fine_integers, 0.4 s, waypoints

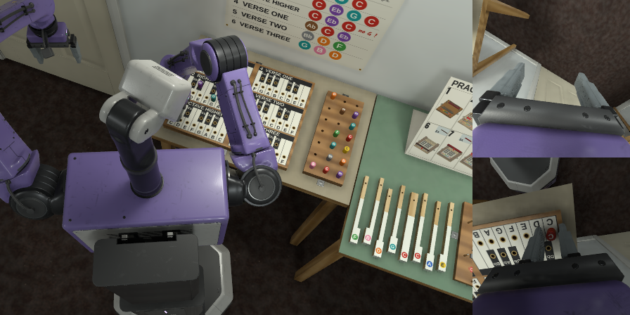R 441 -41 41, -19 9 -98, 41 91 0, 29. L 521 271 254, 0 0 -100, 0 100 0, 94. Base. Camera -269 -92 1290, 40 -11 -91, -8 -99 8
44147,-4058,4074,-6110,-28707,-671,2941,52067,27091,25388,5,31402,3,9400,0,0,0

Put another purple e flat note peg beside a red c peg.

44124,-4269,5671,-6112,-28742,-644,2942,52074,27078,25385,7,31401,7,9400,-1,5,-1
